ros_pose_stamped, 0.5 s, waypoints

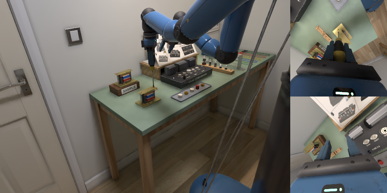R 448 -476 236, 45 -32 -83, -84 -45 -28, 50. L 476 -251 233, 0 0 -100, -7 100 0, 30. Base. Camera 211 691 538, 28 -84 -47, -96 -28 -7
right_pose: {position: {x: 0.4481, y: -0.4755, z: 0.2358}, orientation: {x: 0.802, y: -0.522, z: 0.290, w: 0.012}}
right_gripper: {position: 0.0503}
left_pose: {position: {x: 0.4757, y: -0.2506, z: 0.2327}, orientation: {x: 0.036, y: -0.999, z: 0.000, w: 0.001}}
left_gripper: {position: 0.0300}
base: {forward: 0.0000, left: 0.0000, turn_left: 0.000}

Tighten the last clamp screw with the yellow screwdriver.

right_pose: {position: {x: 0.4488, y: -0.4760, z: 0.2358}, orientation: {x: 0.802, y: -0.523, z: 0.290, w: 0.012}}
left_pose: {position: {x: 0.4775, y: -0.2527, z: 0.2303}, orientation: {x: -0.508, y: -0.861, z: 0.000, w: -0.002}}
left_gripper: {position: 0.0000}
base: {forward: 0.0001, left: 0.0002, turn_left: 0.000}
